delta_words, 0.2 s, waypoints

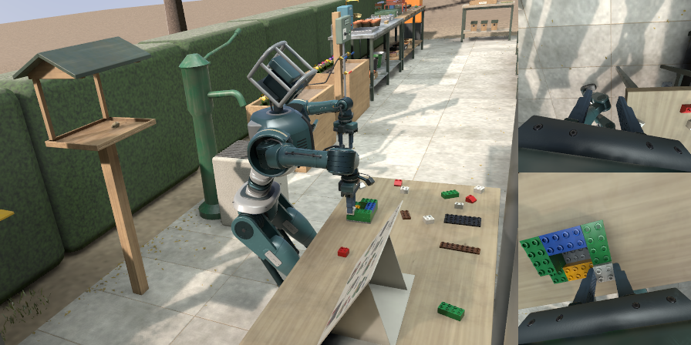R 279 864 1657, 0 100 0, -44 0 -90, 31. L 348 784 2169, -1 100 0, 75 1 -67, 45. Base. Camera 917, -4 38 93, 99 10 0

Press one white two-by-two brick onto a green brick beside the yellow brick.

R down 6 close 31 L right 0 B500500500
